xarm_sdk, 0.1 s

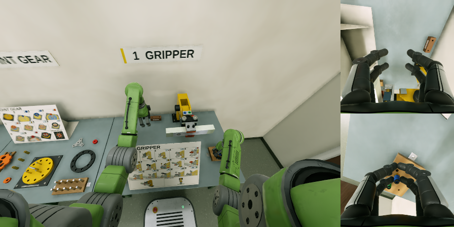R 383 -367 820, 0 0 -100, 86 51 0, 0, tips 19 -5 146, 18 7 146, -18 12 146, -18 -15 147. L 576 108 1013, 3 -7 -100, 100 5 3, 40, tips 18 28 147, 18 -28 147, -18 -28 147, -18 28 146. Base. Camera 111 -8 1609, 65 -6 -76, -9 -100 0
right.set_servo_cartesian([383.4, -366.8, 819.9, -180.0, 0.1, 120.3])
right.set_gripper_position(0)
right.move_thumb(18.8, -5.5, 146.2)
right.move_index(18.4, 7.5, 146.1)
right.move_middle(-18.4, 12.3, 146.5)
right.move_ring(-18.4, -15.0, 146.7)
left.set_servo_cartesian([576.4, 108.0, 1012.6, 178.4, 3.9, 92.8])
left.set_gripper_position(272)
left.move_thumb(18.4, 28.4, 146.6)
left.move_index(18.4, -28.0, 147.0)
left.move_middle(-18.4, -28.0, 146.6)
left.move_ring(-18.4, 27.9, 146.4)
base.move(0.0, 0.0, 0.0)

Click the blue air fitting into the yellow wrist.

right.set_servo_cartesian([383.6, -366.9, 824.2, -179.9, 0.0, 120.3])
right.set_gripper_position(3)
right.move_thumb(18.8, -2.9, 145.1)
right.move_index(18.4, 3.8, 144.5)
right.move_middle(-18.4, 6.5, 144.5)
right.move_ring(-18.4, -9.7, 144.8)
left.set_servo_cartesian([576.6, 107.9, 1012.5, 178.4, 3.9, 92.8])
left.set_gripper_position(273)
left.move_thumb(18.4, 28.2, 146.5)
left.move_index(18.4, -27.9, 147.0)
left.move_middle(-18.4, -28.1, 146.5)
left.move_ring(-18.4, 28.1, 146.4)
